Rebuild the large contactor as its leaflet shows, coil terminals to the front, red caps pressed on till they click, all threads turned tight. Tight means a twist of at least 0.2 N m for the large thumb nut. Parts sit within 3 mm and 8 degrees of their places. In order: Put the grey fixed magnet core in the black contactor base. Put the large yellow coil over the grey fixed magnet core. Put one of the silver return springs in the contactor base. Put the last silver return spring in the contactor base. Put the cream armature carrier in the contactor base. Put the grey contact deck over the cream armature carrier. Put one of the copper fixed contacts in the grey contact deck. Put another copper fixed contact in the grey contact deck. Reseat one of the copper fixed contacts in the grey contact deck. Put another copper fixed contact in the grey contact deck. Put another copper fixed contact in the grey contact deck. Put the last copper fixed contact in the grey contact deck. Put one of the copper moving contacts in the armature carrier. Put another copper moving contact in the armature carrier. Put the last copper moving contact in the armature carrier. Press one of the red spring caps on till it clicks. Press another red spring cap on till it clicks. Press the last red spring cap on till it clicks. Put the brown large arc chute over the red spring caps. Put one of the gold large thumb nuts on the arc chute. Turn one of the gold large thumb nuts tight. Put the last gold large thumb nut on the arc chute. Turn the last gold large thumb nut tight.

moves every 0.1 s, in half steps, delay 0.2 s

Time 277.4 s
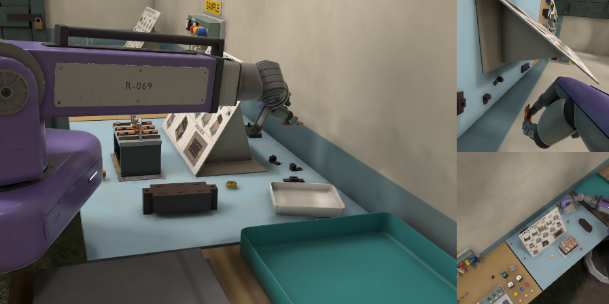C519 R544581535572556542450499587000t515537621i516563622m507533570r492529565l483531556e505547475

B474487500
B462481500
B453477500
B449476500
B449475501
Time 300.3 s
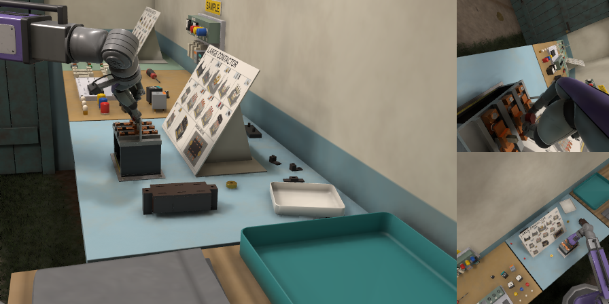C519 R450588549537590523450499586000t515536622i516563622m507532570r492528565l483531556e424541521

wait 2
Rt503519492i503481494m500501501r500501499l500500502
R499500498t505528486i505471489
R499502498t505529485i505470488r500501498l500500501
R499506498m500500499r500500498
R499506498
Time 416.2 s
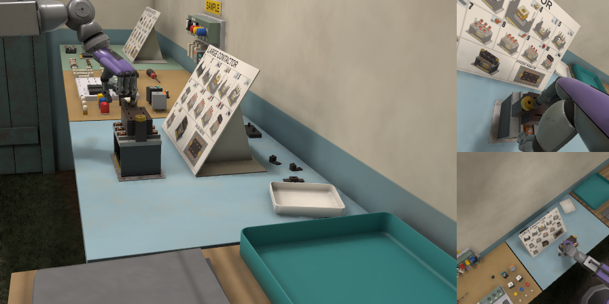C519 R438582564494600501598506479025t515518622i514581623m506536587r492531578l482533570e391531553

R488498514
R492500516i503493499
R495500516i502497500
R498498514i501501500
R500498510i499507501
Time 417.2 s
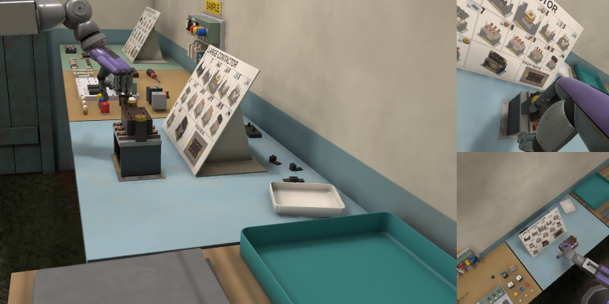C519 R435582570493600501598507480020t515519622i516571622m506536587r492531578l482533570e390531557

R512498503i499510500
R516498501i499512500
R515498496i499513500
R515498493i498513500
R513498490i498512500
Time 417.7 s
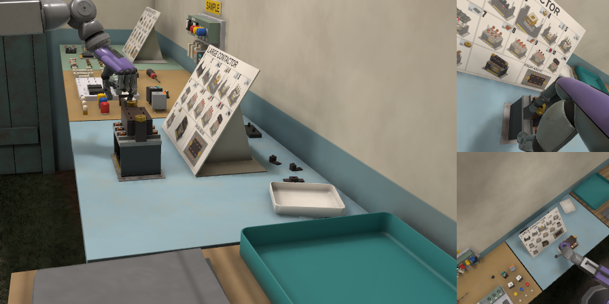C519 R438582572493600501598507480021t515519622i516573622m506536587r492531578l482533570e393531559

R511498489
R510498487
R507498487i498500500
R506498488i500493500
R503498488i501492500
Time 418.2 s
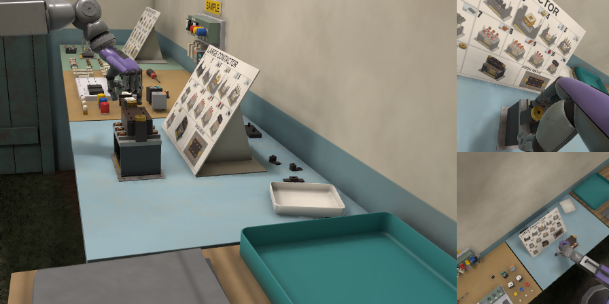C519 R441582570493600501598507480028t515519622i514586623m506536587r492531578l482533570e395531558

R500498487i501493500
R497498487
R496498485i500495500
R492498483
R491498485i499494500
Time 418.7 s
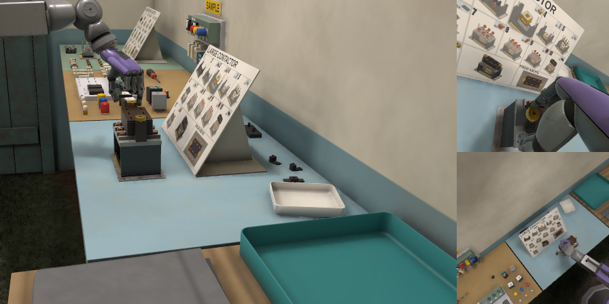C519 R442582568494600501598507480025t515518622i516580623m506536587r492531578l482533570e396531555

R487498487
R487498490i499492500
R484498492i500492500
R485498497i501492500
R484498499i501491500
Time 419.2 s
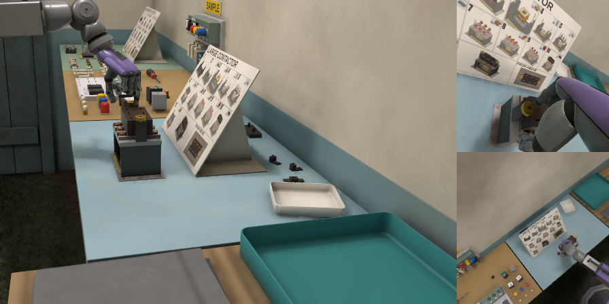C519 R440582565494600501598506480024t515519622i514580623m506536587r492531578l482533570e394531553

R483498501i502490500
R482498504i502489500
R482498506i502487500
R485498509i503485500
R486498511i503483500
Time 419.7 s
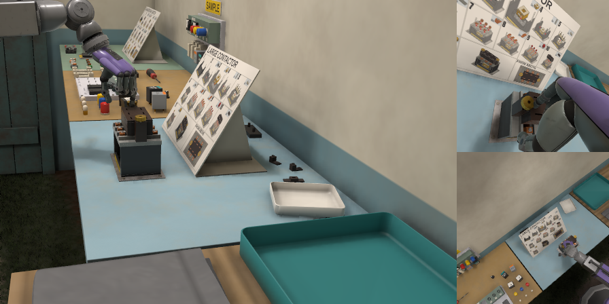C519 R438582564494600501598506479026t515519622i513582623m506536587r492531578l482533570e391531553

R497498500500500500500i504481500
R498498497i504479499
Ri504479499
Ri504481498
Ri502494499
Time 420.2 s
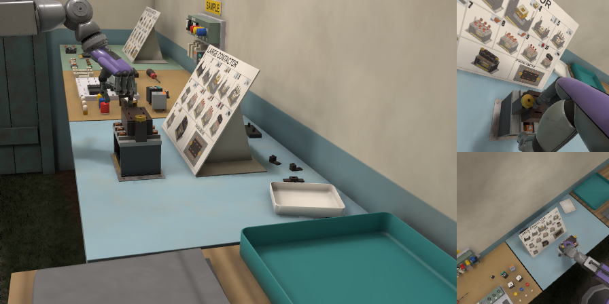C519 R437582564494600501597506478022t515518622i514575623m506536587r492531578l482533570e391531553

Ri499508501
Ri498513502
R494498492500498500500i498512501
R489496483i498512501
R502494476502490499500i498511500
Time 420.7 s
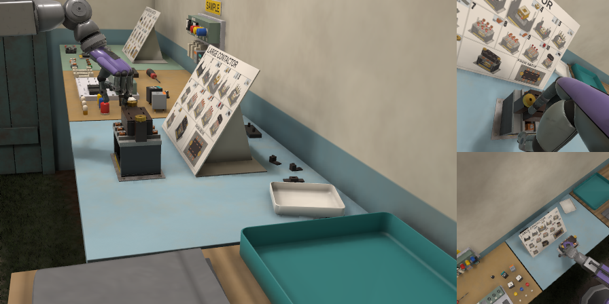C519 R436581565494600501598506479018t515519622i517567623m506536587r492531578l482533570e390531553

R520494474500480497500i499504500
R536496485500470497500i500500499
R543500500499466496500t500501500i500502500
R536500517501466494500t500505500i500499500
R525500529501468494500t500504500i500496500
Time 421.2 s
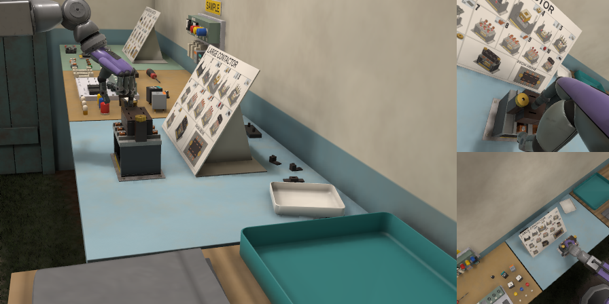C519 R440581561495600500600505494024t515518622i515578623m506536587r492531578l482533570e394531546

R512498526500476497500t500504500i500495500
R504498515502486499500i500495500
R500498503502496499500i500496500
Rt500501500
Rt501507498i501492499m500499498r500499497l501499498
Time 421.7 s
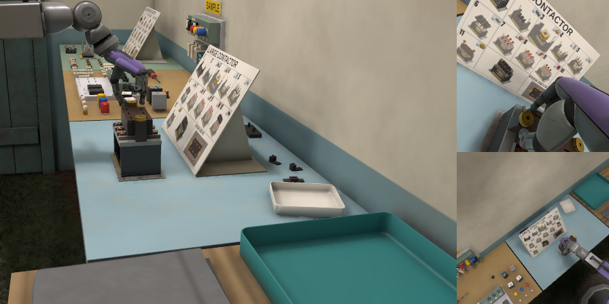C519 R445581566497600499599503515017t515523622i515574623m506536587r492531578l482533570e397531546

Rt500499500i500499500m499500500r499500500l500500501
Rt500504499i500495499m500500499r500500499l501500500
Rt499497501i499503500m500501501r500500501l500501502
R499498496t500502500i500499500l501500501
Rt501506499i501495500m500499498r500499497l501500498
Rt501511497i502489498m500498496r500499496l501499496
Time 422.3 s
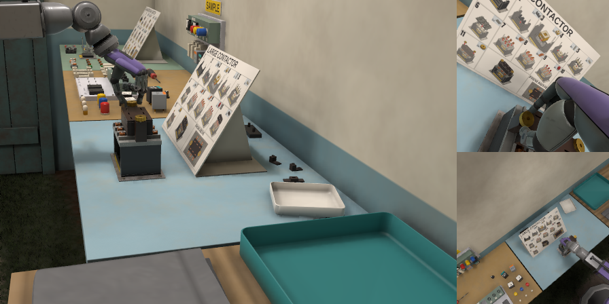C519 R445581566498600499599502514012t515526621i515569622m506536586r491531578l482532570e397532546

Rt500496501i500503500m500500501r500501500l500500501
Ri499506501r500501502
R497500500t499492502i499506501l500501502
R498502504t499497500i499503500l500501501
R499504506501500502500t500503500i500497500
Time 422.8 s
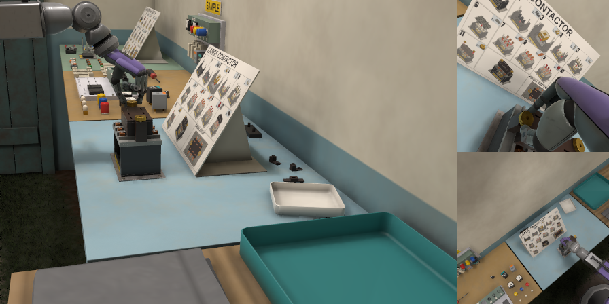C519 R445581566498600499599502514013t515525622i515571623m506536586r492532578l482532570e397532546

R500504503t500507500i500493499
Rt500505500
R499498498t500505500i500495500
Rt500504500i500504500
Rt500500499i500503501
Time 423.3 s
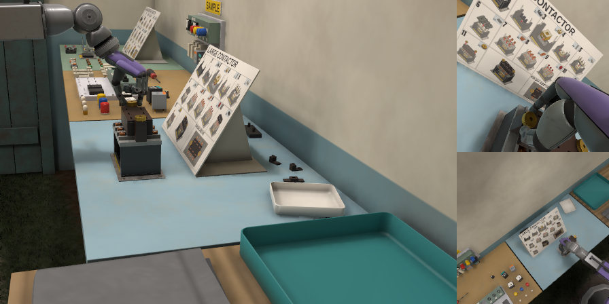C519 R445582567497600500599503514008t515529622i515567622m506536587r492532578l482533570e398532547

Rt502512496i502489498m500499498r500499497l501499499
Rt503524490i504475493m500498496r500499496l501499496
Rt504531486i505469489m500498496r500499496l502499496
Rm500498496r500499496l502499496
Rt504531485i504471489m500498496r500499496l502500496
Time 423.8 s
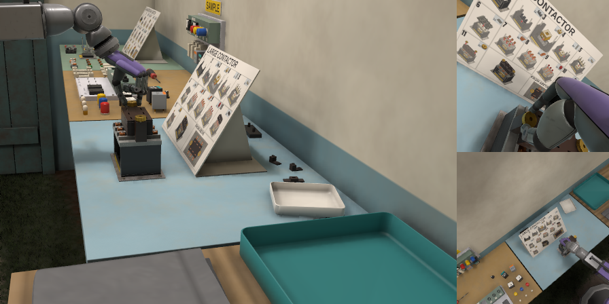C519 R445582567497600500599503514004t515531621i516565623m506535584r492531576l482532568e398532547

Rm500498496r500499496l501499496
Ri504471489m500499496r500499496l501499496
Rm500499496r500499496l500499496
Rm501499496r500499496
Rm501499496r500499496
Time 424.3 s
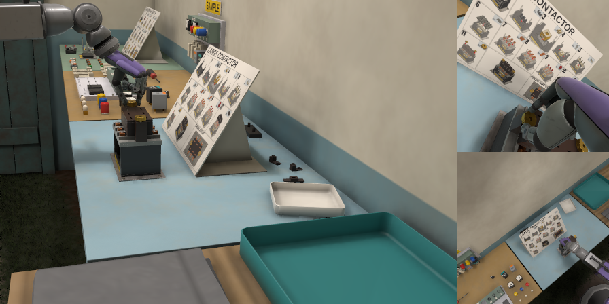C519 R445582567497600500599503514002t515532621i517564623m506532578r492529571l484530561e397532547

R499498498500510500500t505532484i504469488m500499496r500499496l500501498
R499498498500526500500t505533483i504468487m500500497r500500496
R499498498500536500500
R499498498500540500500t507533483m500501498r500500497
R499498498498540501500
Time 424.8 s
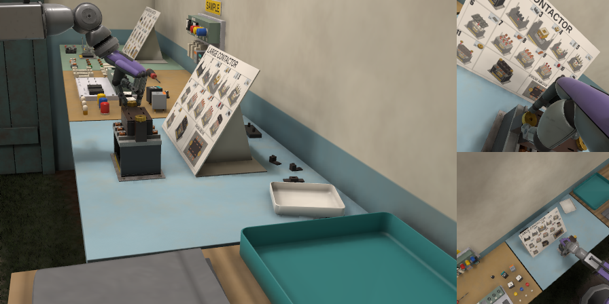C519 R445582567497600500600503503001t513532621i517564623m507531573r492528566l483531557e397532550

R500498497498540501500
R500498497500540500500
R499498496500540500500t512533483i503468487m500500499r500501498
R498498497498542501500
R498498497498542501500
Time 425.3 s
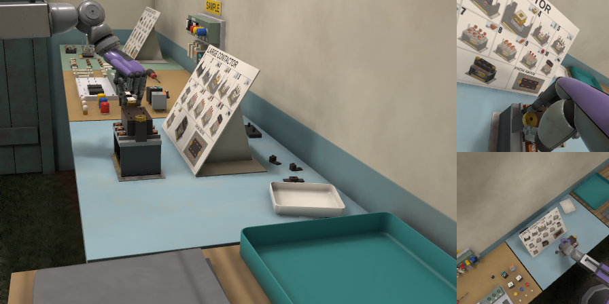C519 R445582567497600502595503470001t510532621i518564623m507532571r492528564l483531557e398532558

R498498497498534501500
R498498497498524501500t514533482
R496498495498518501500
R496498495500516500500
R499498498500498500500t517534482
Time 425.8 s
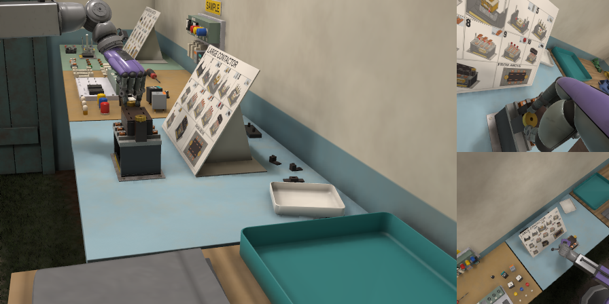C519 R445582567498600501583503445001t509532621i518564623m507532570r493529564l483531557e401532564

hold
hold
Rt518534481
hold
Rt514530485i502473490
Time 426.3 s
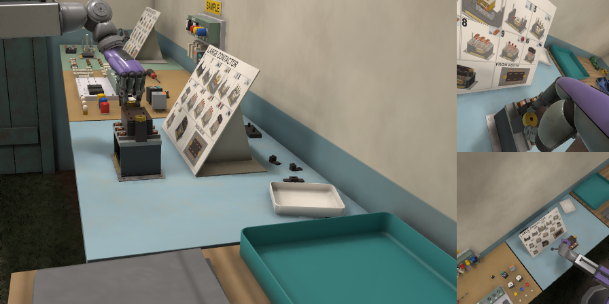C519 R445582567498600501583503445001t509532621i518564623m507532570r493529564l483531557e401532564

Rt508513496i500488497r500500499
Rt500499500i500501500r500499500
Rr499500500
R498498497i500501500r500500499
Rt501500500r500500499
Rt501498500i500502500
Rt502493500i499507500m500500504r500500503l500500502
Rt505490500i498510500m500502509r499501506l500500506
Rt505494500i498511500m500502511l500499507
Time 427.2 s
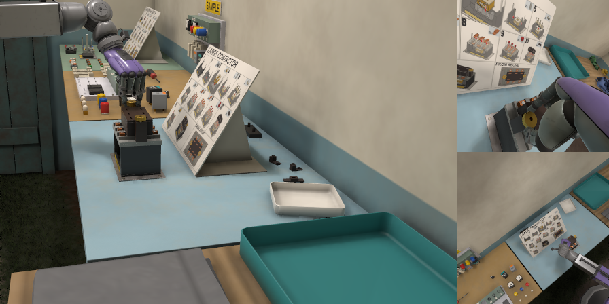C519 R445582567498600501583503444005t508530621i518567623m507532570r493529564l483531557e401532564

Ri497508500m499503510r499502509l500501508
Rt502501501i497505500m499502508l500501504
Ri497503500r499502506l500501503
Ri499499500m500501503l500501502
Ri501496500l500501505
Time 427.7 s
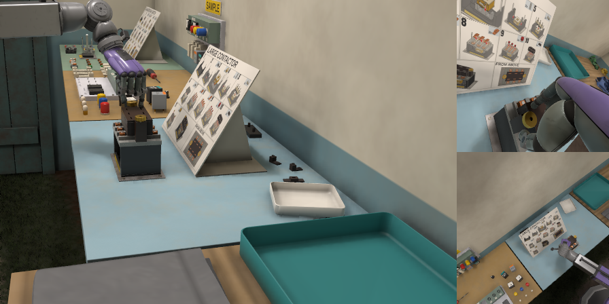C519 R445582567498600501583503444021t514522622i515580623m506535585r492530575l482531566e401532564

Rm500501501r500500501
Ri501497500l500501502
Ri500498500l500500501
Rt501496500i500502500l500500501
R499484498t501493500i500507500
R499468498500502500500t500490499i500512499
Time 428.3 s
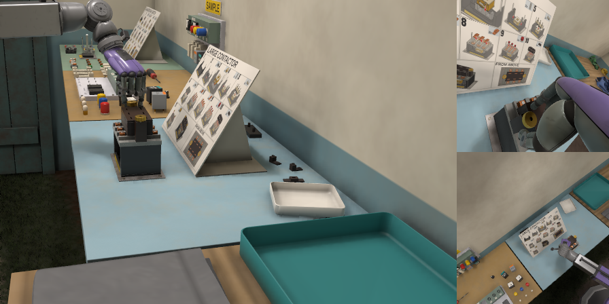C519 R445582567498600501583503444019t515523622i515577623m506536587r491532579l482532570e401532564

R496456498500496500500t500490500i500510499
R491458495500486500500i500505500
R485466491500470500500i500499500
R480478488502458499500t500499500
R473482485500444497500i500497501
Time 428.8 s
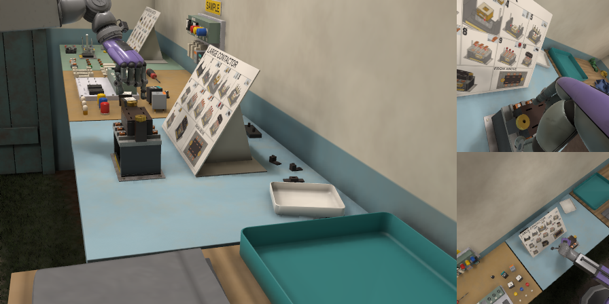C519 R444574567498600501586503449037t515510622i515589622m506536587r491532579l482532570e398525562

R469478483500436497500
R466474483500432497500
R466474483502430499500
R468474485502432499500
R472474484503438498500
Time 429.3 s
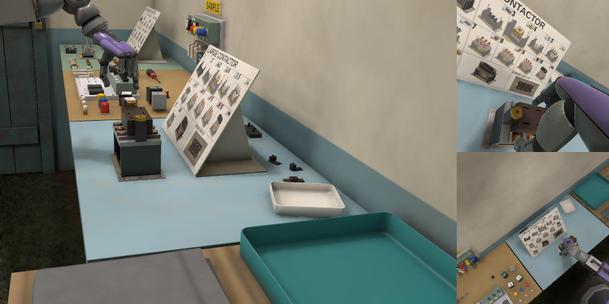C519 R438569563499600500600501498036t515510622i515586623m506536587r491532579l482532570e388522546

R476480486502448499500
R481486489502462499500
R489492493502478499500
hold
hold
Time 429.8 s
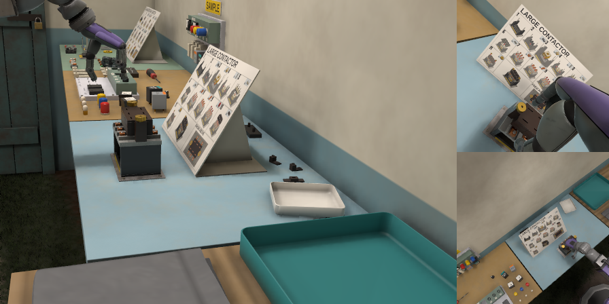C519 R432565561500600500591500541036t515510622i515585623m506536587r491532579l482532570e386519535

hold
hold
hold
hold
hold
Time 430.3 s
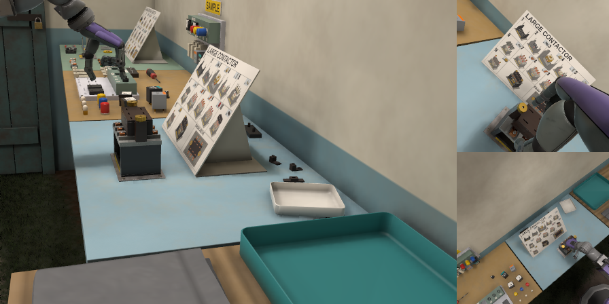C519 R432565561500600500590500543036t515510622i515585623m506536587r491532579l482532570e386519535

hold
hold
hold
hold
hold
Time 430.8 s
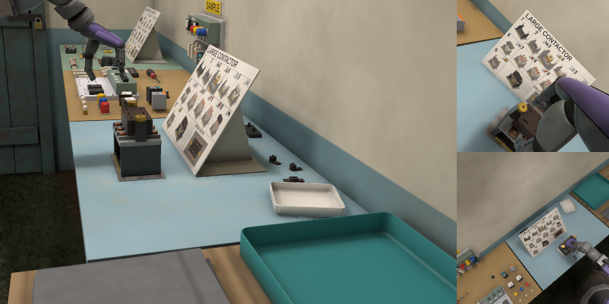C519 R432565561500600500590500543036t515510622i515585623m506536587r491532579l482532570e386519535

done
